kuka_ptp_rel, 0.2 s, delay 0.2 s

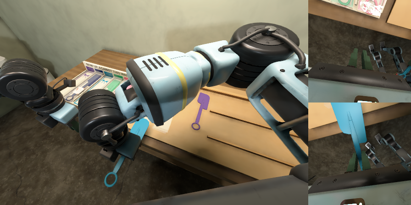R joints 132 2 -98 111 -84 80 -42, 345 64 65, 0 0 -100, -51 -86 0, 13. L joints 145 51 -114 120 99 -78 34, 451 236 79, 0 0 -100, -50 -86 0, 14. Torso joints 320. Base. Head -8 49. Camera 218 -11 438, 65 -9 -75, -14 -99 0

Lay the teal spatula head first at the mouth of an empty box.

R: PTP_REL {A1 -1.43, A2 1.27, A3 -1.72, A4 -1.11, A5 -1.59, A6 -0.94, A7 -2.22}
R: GRIP(7.8)
